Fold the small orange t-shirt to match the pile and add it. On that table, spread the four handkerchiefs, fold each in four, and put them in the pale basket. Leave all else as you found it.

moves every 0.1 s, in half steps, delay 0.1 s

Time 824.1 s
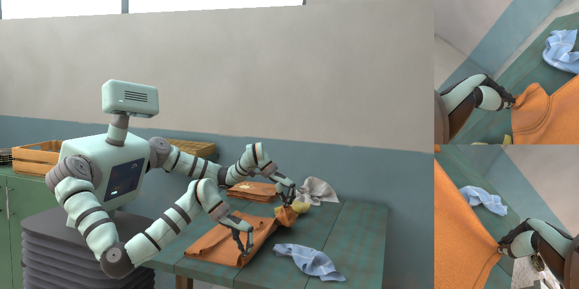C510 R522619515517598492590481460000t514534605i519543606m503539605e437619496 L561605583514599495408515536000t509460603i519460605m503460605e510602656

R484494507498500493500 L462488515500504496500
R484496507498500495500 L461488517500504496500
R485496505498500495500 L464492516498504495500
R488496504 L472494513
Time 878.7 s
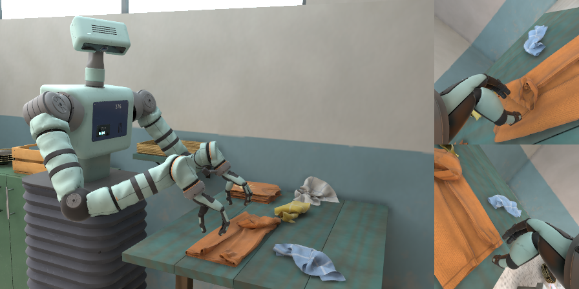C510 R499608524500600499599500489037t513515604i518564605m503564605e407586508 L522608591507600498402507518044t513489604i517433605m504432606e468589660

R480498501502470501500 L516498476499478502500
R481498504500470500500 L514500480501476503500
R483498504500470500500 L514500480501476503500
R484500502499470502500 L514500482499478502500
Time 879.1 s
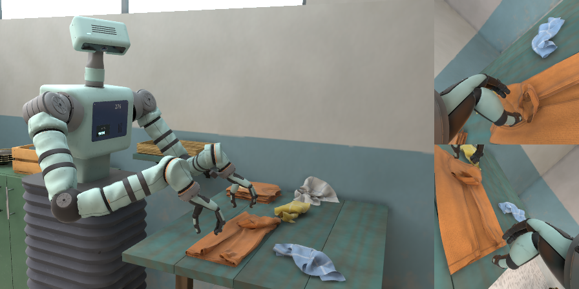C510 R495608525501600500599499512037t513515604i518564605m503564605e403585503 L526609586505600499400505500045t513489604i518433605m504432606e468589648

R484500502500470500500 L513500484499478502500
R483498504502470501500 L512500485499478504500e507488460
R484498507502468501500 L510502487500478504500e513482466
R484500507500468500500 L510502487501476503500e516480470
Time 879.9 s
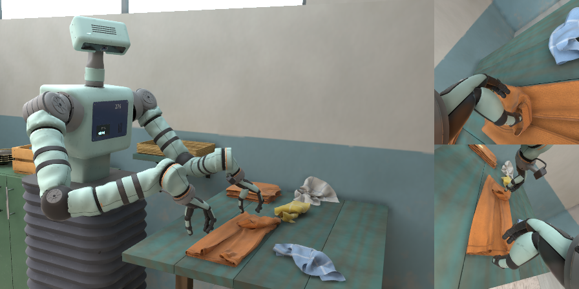C510 R489609527501600500582500557037t513515604i518564605m503564605e401581497 L532611579500600500406500467045t513489604i518433605m504432606e471583633

R486504514499470502500 L505516493501488498500
R489504513500470500500 L504520495498488499500
R490504513502470501500 L503520497498490499500
R490502513500470500500 L500518500500494500500
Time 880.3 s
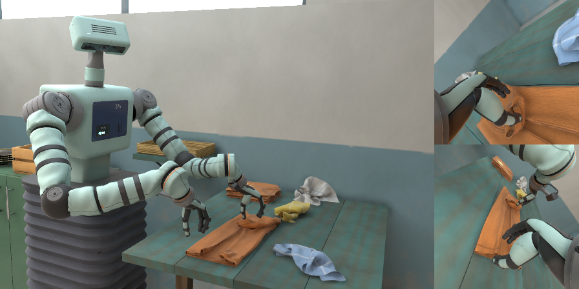C510 R486611529500600500567500574037t513515604i518564605m503564605e403580497 L533616577500600500409500458045t513489604i518433605m504432606e471582630

R489504511500472500500 L499518502500496500500
R492502510500474500500 L499518502
R492502510500474500500 L497516501
R495500509500478500500 L497512501
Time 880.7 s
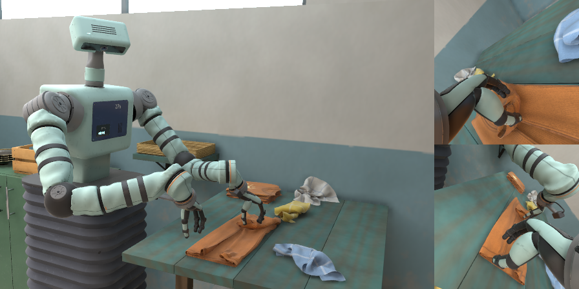C510 R485612531501600500549500587037t513515604i518564605m503564605e405579497 L533621577500600500410500456045t513489604i518433605m504432606e471582630

R495500507499486502500 L499508502
R496498505499492502500
R499498502500498500500
L497498501
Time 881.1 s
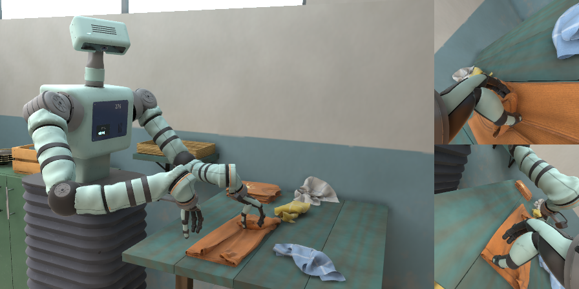C510 R484613532500600500540500592037t513515604i518564605m503564605e406578497 L533623577500600500410500456045t513489604i518433605m504432606e471582630

hold
R497496501
hold
Lt500495500i500505500m500505500
hold
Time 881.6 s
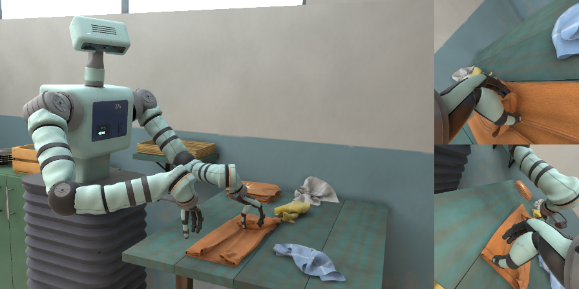C510 R484613532500600500541500591037t513515604i518564605m503564605e406578497 L533623577500600500410500456044t513489604i518433605m504432606e471582630

Lt500495500i500505500m500505500
Lt500496500i500505500m500505500
Lt500496500i500505500m500506500
Lt500496500i500505500m500506500
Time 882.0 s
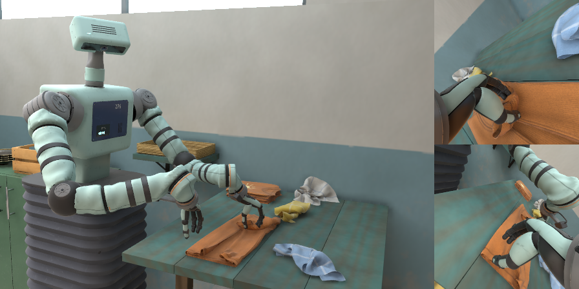C510 R484613532500600500541500591037t513515604i518564605m503564605e406578497 L533623577500600500410500456032t513483604i517440605m504439606e471582630

Lt500496500i500505500m500506500
Lt500496500i500505500m500506500
Lt500496500i500505500m500506500
Lt500496500i500505500m500506500
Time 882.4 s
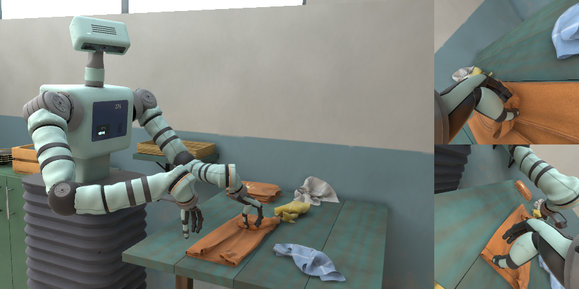C510 R484613532500600500541500591037t513515604i518564605m503564605e406578497 L533623577500600500410500456020t513479604i517446605m504447606e471582630

Lt500496500i500506500m500506500
Lt500496500i500506500m500506500
Lt500495500i500506500m500506500
Lt500495500i500506500m500506499
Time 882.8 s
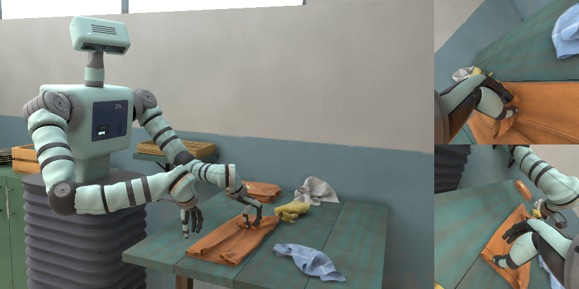C510 R484613532500600500541500591037t513515604i518564605m503564605e406578497 L533623577500600500410500456009t513474605i517452606m504454606e471582630

Lt500495500i500507499m500507499
Lt500495500i500507498m500506499
Lt500494499i500506498
Lt500491497i499506498m500504498
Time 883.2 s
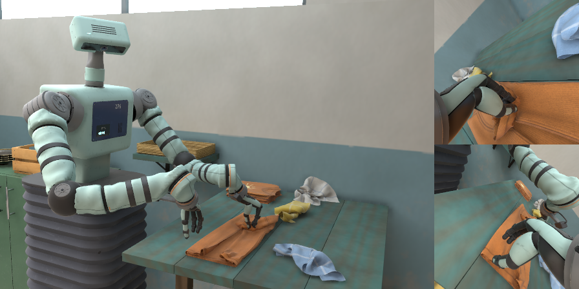C510 R484613532500600500541500591037t513515604i518564605m503564605e406578497 L533623577500600500410500456002t513472605i518458605m503459606e471582630

Lt502475490i498515493m501509495
Lt505464480i497524486m502514491
Lt506460476i497526484m501516490
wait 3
Lt506460476
hold
L499496504
hold
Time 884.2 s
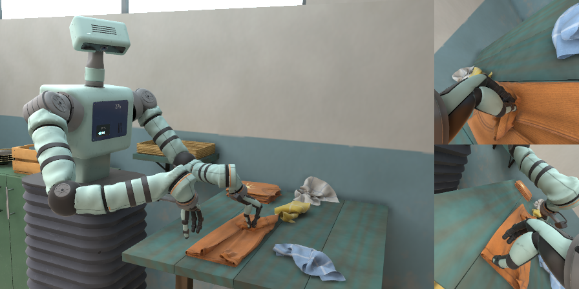C510 R484613532500600500541500591037t513515604i518564605m503564605e406578497 L533623577500600500410500456000t513470605i518459605m504459606e471582630

hold
hold
L493496502502504494500
L487492501504508491500
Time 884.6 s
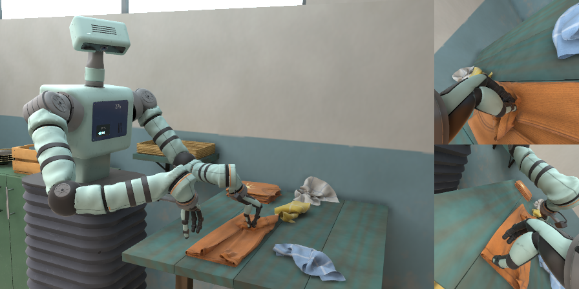C510 R484613532500600500541500591037t513515604i518564605m503564605e406578497 L533623577502600500410502457000t513470605i518459605m504459606e470583630

L482488502505512487500
L478490502507514481500
L476492501505516481500e495512528
L476496501505518481500e499510530
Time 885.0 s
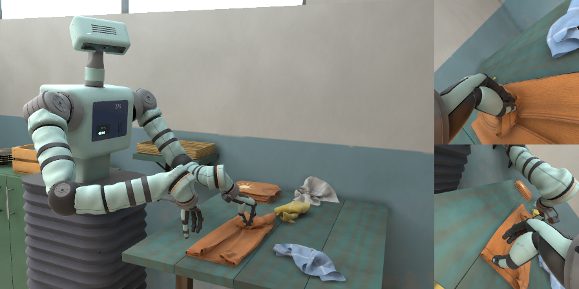C510 R484613532500600500541500591037t513515604i518564605m503564605e406578497 L529621577515599504407515468000t513470605i518459605m504459606e468586636

L478500502505518481500e499510530
L480502503505518483500i496527483
L480504503505518483500
L482508502505518483500
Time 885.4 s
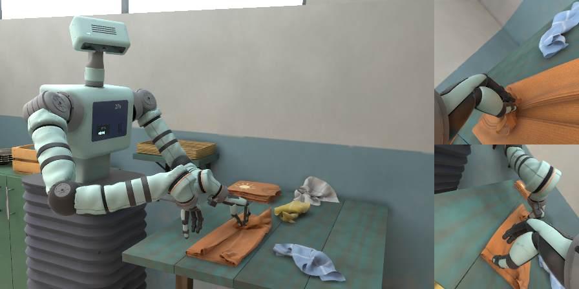C510 R484613532500600500541500591037t513515604i518564605m503564605e406578497 L525622577530595505406530482000t513470605i518459605m504459606e467589643

L487508501503514486500
L489506502502510490500
L492502503500506496500
L497498501
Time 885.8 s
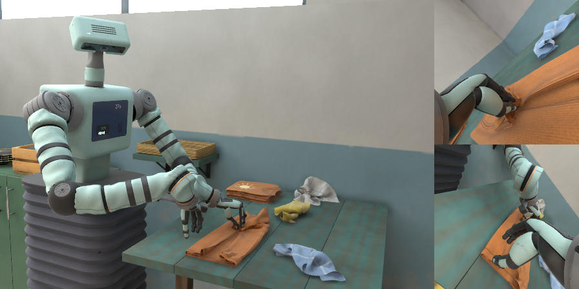C510 R484613532500600500541500591037t513515604i518564605m503564605e406578497 L523624577537593504408538490000t513470605i518459605m504459606e467589647

hold
hold
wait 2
L506490502499500502500
L514482503500502506500
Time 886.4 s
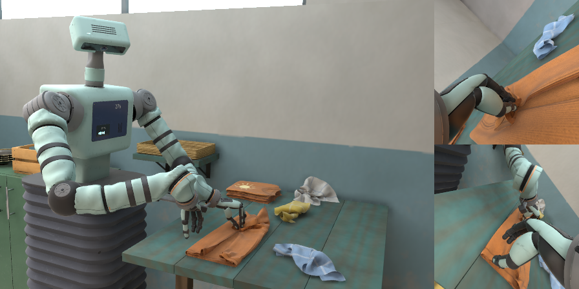C510 R484613532500600500541500591037t513515604i518564605m503564605e406578497 L523623577537593503408537490000t513470605i518459605m504459606e468589647

L523476502500502511500
L529472503499502514500
L531470503499504514500
L533474504499504514500
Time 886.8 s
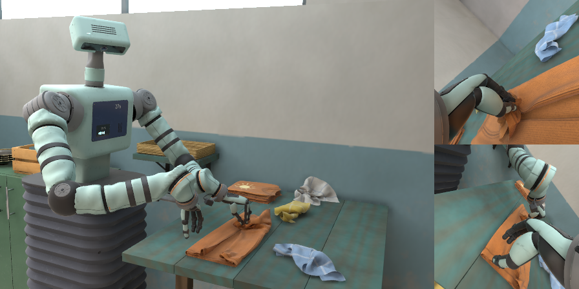C510 R484613532500600500541500591037t513515604i518564605m503564605e406578497 L529618577528596502405528491000t513470605i518459605m504459606e472586646

L533478502498502516500e530472495
L533482502499502514500
L537486504500506511500
L537488504499510508500
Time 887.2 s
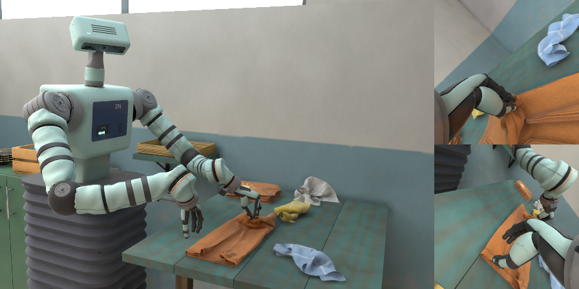C510 R484613532500600500541500591037t513515604i518564605m503564605e406578497 L536615577517598501402517494000t513470605i518459605m504459606e478580645

L538490506499512508500
L538490506499512508500
L539492504499512508500
L538494502499512508500
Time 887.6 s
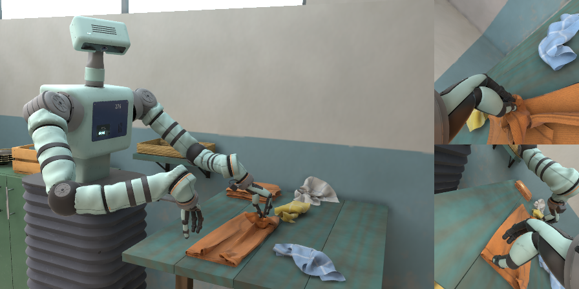C510 R484613532500600500541500591037t513515604i518564605m503564605e406578497 L545614578511599500401511502000t513470605i518459605m504459606e483574646

L535496499499512504500
L535502499499512502500
L532510500499510502500
L531512497500510500500
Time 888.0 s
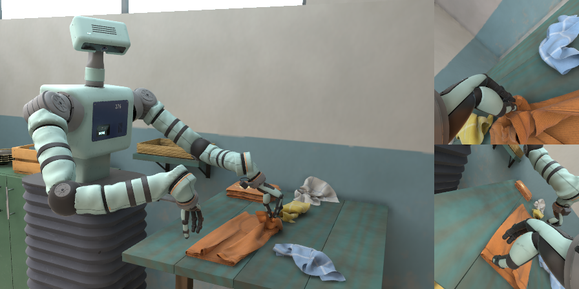C510 R484613532500600500541500591037t513515604i518564605m503564605e406578497 L553615578507600499401507511000t514470605i518459605m504460606e486569644

L525512497499510497500
L516510498499508497500
L506504500
hold
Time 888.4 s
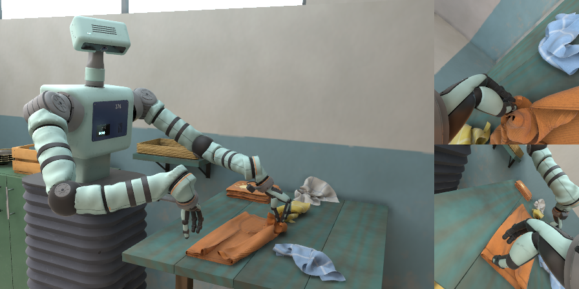C510 R484613532500600500541500591037t513515604i518564605m503564605e406578497 L559618577507600499402507517000t514470605i518459605m504460606e487567641

hold
hold
hold
L503500499500502500500
L508504495499504497500
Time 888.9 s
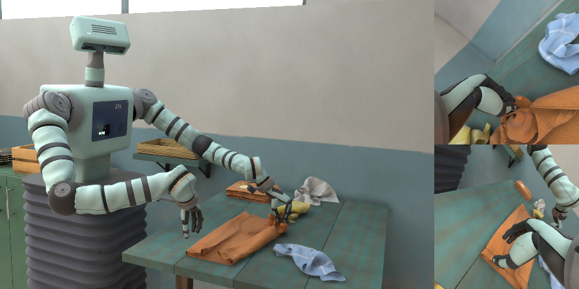C510 R484613532500600500541500591037t513515604i518564605m503564605e406578497 L559618577507600498402507518000t514470605i518459605m504460606e487567641

L513508490498506495500
L517512489498508495500
L519512490500510494500
L518512488498510493500
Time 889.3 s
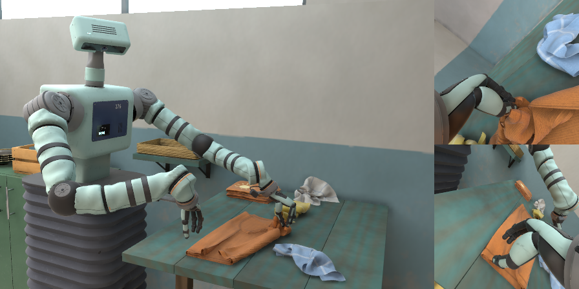C510 R484613532500600500541500591037t513515604i518564605m503564605e406578497 L563621574511599497404511524000t514470605i518459605m504460606e488565636

L514508491498506495500
L508504495500504496500
L503500499
hold
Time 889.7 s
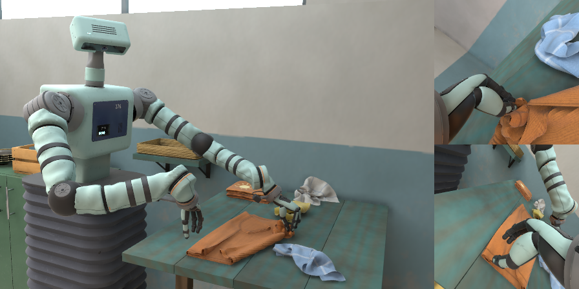C510 R484613532500600500541500591037t513515604i518564605m503564605e406578497 L566623572514599496405514527000t514470605i518459605m504460606e487564632

hold
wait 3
L495496502
Li496527483
hold
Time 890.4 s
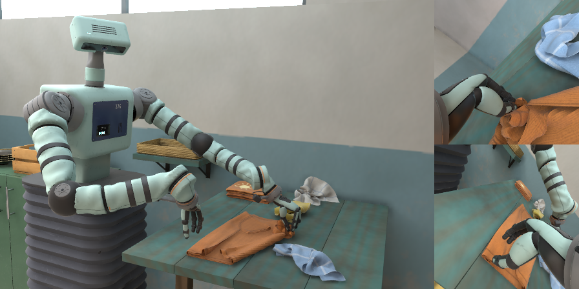C510 R484613532500600500541500591037t513515604i518564605m503564605e406578497 L566623572514599496405514527000t514470605i518459605m504460606e487564632

hold
Lt504464480i497523486m501512492
Lt501482492i499505497m500498497
Lt499506499i500486500m500486500
Lt499515500i500480500m500480500
Lt499519500i500479499m500481499
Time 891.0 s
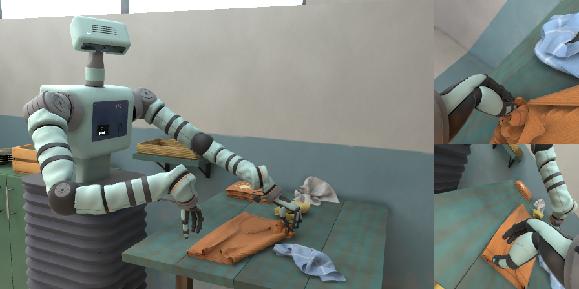C510 R484613532500600500541500591037t513515604i518564605m503564605e406578497 L566623572514599496405514527007t513470604i518452605m503451605e487564632

Lt499512501i500488500m500489500
Lt500504500i500496500m500496500
hold
Li500501500
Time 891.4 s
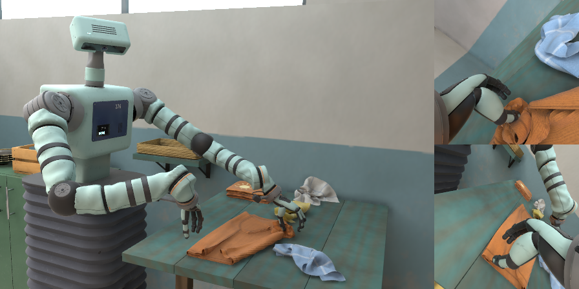C510 R484613532500600500541500591037t513515604i518564605m503564605e406578497 L566623572514599496405514527036t513485604i518436605m503436605e487564632

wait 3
L499494502
L502490501500502500500
L503484499500504500500
L502478501500504500500
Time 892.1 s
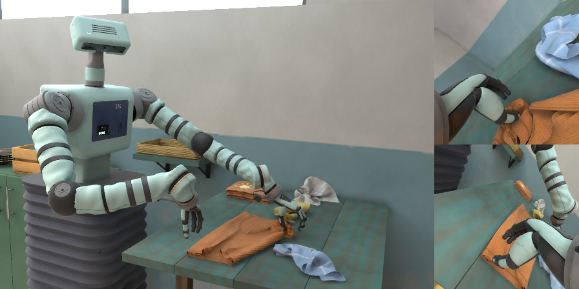C510 R484613532500600500541500591037t513515604i518564605m503564605e406578497 L567622572514599496405514528036t513485604i518436605m503436605e488563632

L501474503500504500500
L500472504500506500500
L496470509500510500500
L494468515498516499500
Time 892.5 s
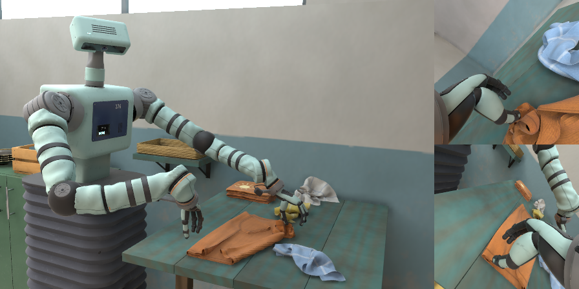C510 R484613532500600500541500591037t513515604i518564605m503564605e406578497 L567616573513599496407514533036t513485604i518436605m503436605e489562636

L494466521498518499500e514492546
L492464527500518500500
L487462534500520500500
L483458538499520502500
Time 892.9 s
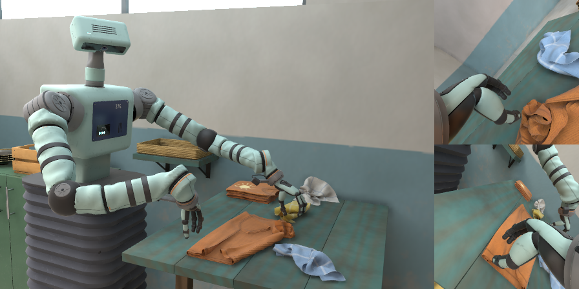C510 R484613532500600500541500591037t513515604i518564605m503564605e406578497 L566609578513599493413515546036t513485604i518436605m503436605e492561648

L483462538499518502500
L486470531500514500500
L490478520500508500500
L495488509
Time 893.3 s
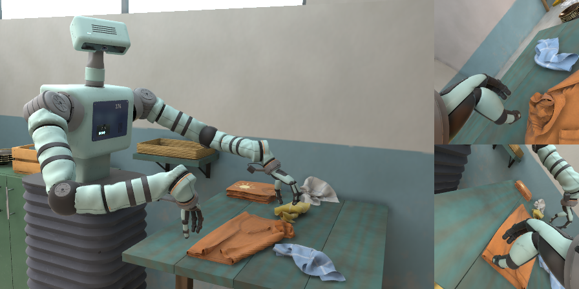C510 R484613532500600500541500591037t513515604i518564605m503564605e406578497 L563603584512599492418515555036t513485604i518436605m503436605e492560659

hold
hold
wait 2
R497496501
Re506510502 L497494501e504502500
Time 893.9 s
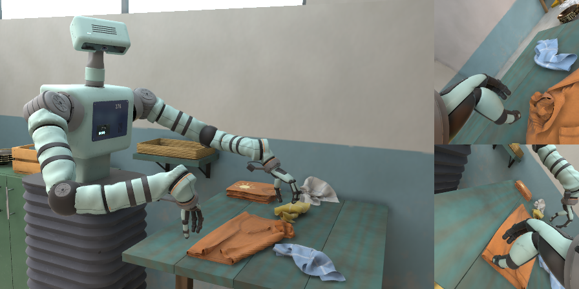C510 R484613532500600500541500591037t513515604i518564605m503564605e406578497 L563603585512599492418514555036t513485604i518436605m503436605e492559659

R497496501e507514498 Le508508501
R499496502e508516490 Le509516504
R500494500e510518485 L500494500e511520504
Re511522483 L499494502e515524506
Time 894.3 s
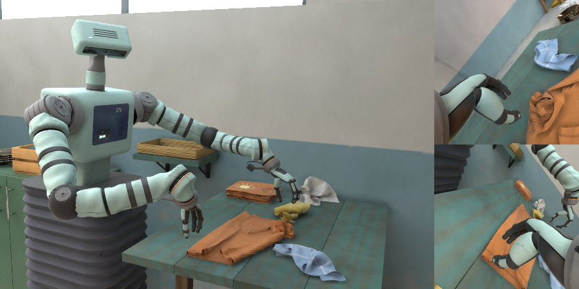C510 R484613532500600500541500591037t513515604i518564605m503564605e407582495 L563603585512599492418515555036t513485604i518436605m503436605e494563661

R498494499e512522481 Le515524506
Re514522480 Le517524507
Re516524481 Le517526505
Re516524481 Le517528505
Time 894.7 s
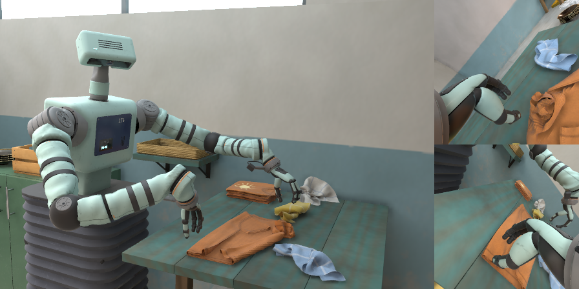C510 R484613532500600500541500591037t513515604i518564605m503564605e409587490 L563603585512599492418515555036t513485604i518436605m503436605e498569663

Re516522481 L498496499e516526502
R497498501e515520482 Le514522501
Re514516486 Le513518501
Re513512490 L497496501e511516500
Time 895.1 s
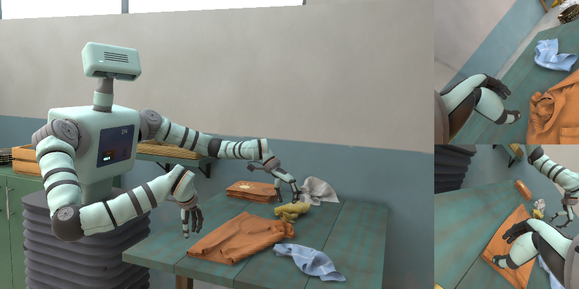C510 R484613532500600500541500591037t513515604i518564605m503564605e412592486 L563603585512599492418515555036t513485604i518436605m503436605e501574664

R497498501 L496498500e508512497
L497498501
hold
hold
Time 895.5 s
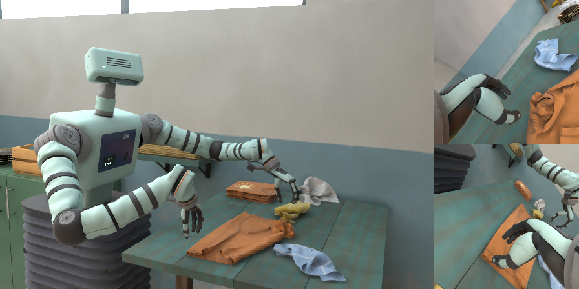C510 R484613532500600500541500591037t513515604i518564605m503564605e413593485 L563602585512599492418515555036t513485604i518436605m503436605e502575665

hold
hold
L495498496502506501500t500497500i500503500m500504500
L493498491503514499500t500496500m500502500
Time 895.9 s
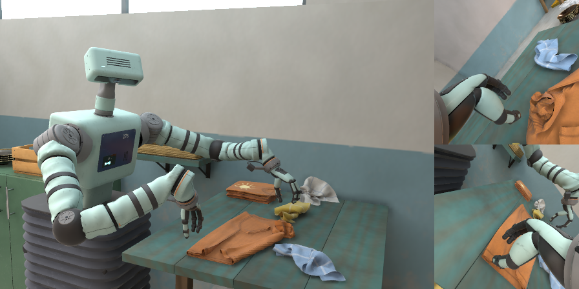C510 R484613532500600500541500591037t513515604i518564605m503564605e413593485 L563603584512599492419514557035t513484604i518437605m503437605e502575665

L488500487505522498500t501484497i500510498m500505498
L485500483507528498500t500497500i500503500m500502500
L485502483507530498500t501490498i500507499m500505499
L487504484505530498500t499505501i500497501m500500501
